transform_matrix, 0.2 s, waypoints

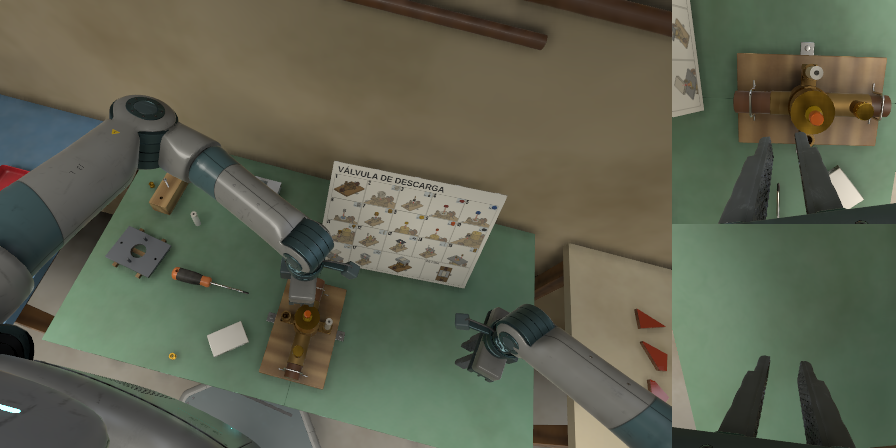R 427 -434 148, 0 0 -100, 99 -12 0, 31. L 412 -47 173, 0 0 -100, -95 -31 0, 25. Base. Camera 165 -131 1037, 45 8 -89, 36 -93 10
right matrix: 0.125 0.992 -0.001 0.427 0.992 -0.125 -0.004 -0.434 -0.004 0.000 -1.000 0.148; gripper: 0.031
left matrix: 0.307 -0.952 0.000 0.412 -0.952 -0.307 0.003 -0.047 -0.003 -0.001 -1.000 0.173; gripper: 0.025
base: 0.000 0.000 0.000

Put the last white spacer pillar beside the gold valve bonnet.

right matrix: 0.125 0.992 -0.001 0.427 0.992 -0.125 -0.007 -0.434 -0.007 0.000 -1.000 0.148
left matrix: 0.308 -0.951 -0.003 0.434 -0.951 -0.308 0.008 0.024 -0.009 0.001 -1.000 0.157
